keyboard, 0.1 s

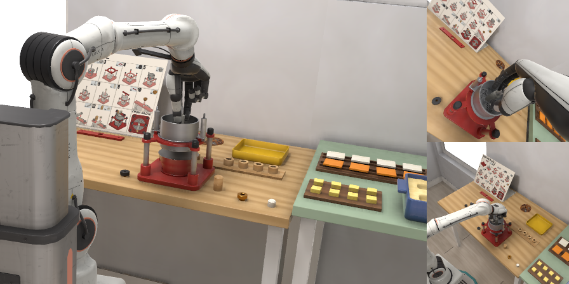R -63 410 1537, 5 100 2, 16 -3 99, 32, tips 21 39 177, 34 93 178, 9 93 178, -14 57 92, -30 55 82. Base. Camera 596, 2 30 95, 100 -8 0

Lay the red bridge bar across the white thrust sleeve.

> r1 x1 thumb 0 1 0 index -1 0 0 ring 0 0 1 little 0 1 2
